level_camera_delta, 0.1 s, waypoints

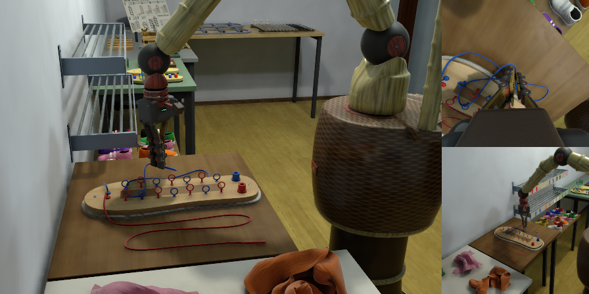R -163 506 1173, 1 100 1, 62 -1 79, 3. Camera 556, 0 37 93, 100 -1 0

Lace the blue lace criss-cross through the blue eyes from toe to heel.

R492498470500575500497
